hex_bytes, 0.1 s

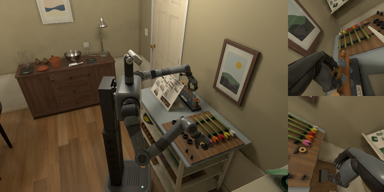R 376 974 841, -2 100 0, 100 2 -2, 25, tips 17 26 123, 25 67 125, 6 68 125, -13 40 67. L 479 1010 1611, -2 100 0, -75 -1 66, 30, tips 16 -24 123, 26 -70 124, 6 -71 124, -14 -43 56. Base. Camera 1186, 0 56 83, 100 0 0

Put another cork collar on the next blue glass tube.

800800800800800800BCE8008008008008008008008008008008008007F57FE811800800800D7D800800800800800800800800800800800800800800800
